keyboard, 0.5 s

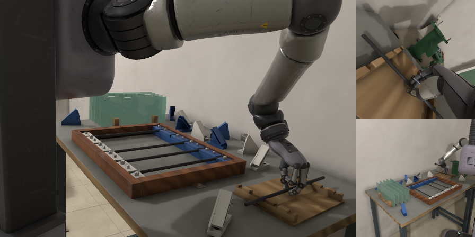R 278 288 645, 0 100 0, 56 0 -83, 4, tips 12 30 104, 20 47 106, 5 48 105, -8 34 55. Base. Camera 1113, 2 22 98, 100 -7 0

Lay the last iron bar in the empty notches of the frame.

> r15 x4 ring 0 0 -3
